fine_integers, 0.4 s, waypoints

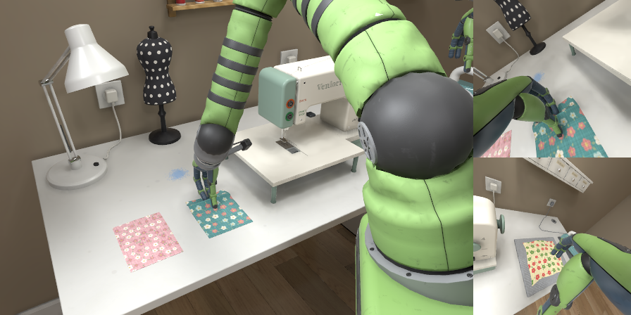R 740 13 317, 0 0 -100, 100 0 0, 118, tips 15 -28 141, 23 110 144, 6 110 144. L 378 603 16, -2 -8 -100, -71 -70 7, 24, tips 15 -21 147, 23 -60 144, 6 -60 143. Camera -355 335 608, 83 22 -51, 26 -97 -1
74020,1312,31681,-22210,-22217,45,11810,1507,-2775,14082,2315,11016,14384,616,11043,14375,37763,60322,1569,28283,-11764,170,2389,1472,-2107,14655,2274,-5979,14375,598,-6012,14346

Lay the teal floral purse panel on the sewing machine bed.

74025,1314,31691,-22217,-22209,33,11810,1507,-2774,14083,2316,11015,14384,617,11042,14376,37669,60248,1310,28251,-11737,-3,1095,1463,-2791,14651,2274,-5232,14363,598,-5270,14336
